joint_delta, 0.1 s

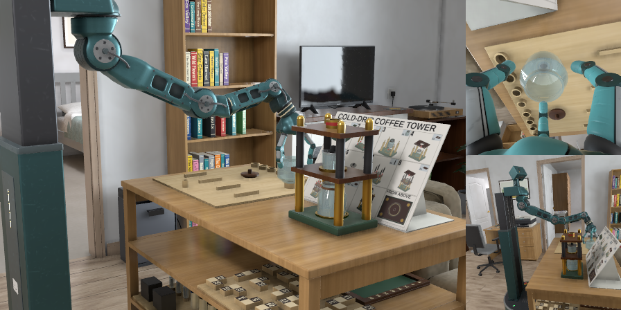R joints 2 57 46 -26 -72 -139, 701 -72 918, 0 0 -100, -74 67 0, 103, tips 0 -60 153, 52 30 152, -52 30 152. Torso joints 643. Base. Camera -512 -1496 1273, 56 81 -18, 82 -57 -1

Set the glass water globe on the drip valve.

R500493475494530516492t500507500i494497500m506497500 B500500500
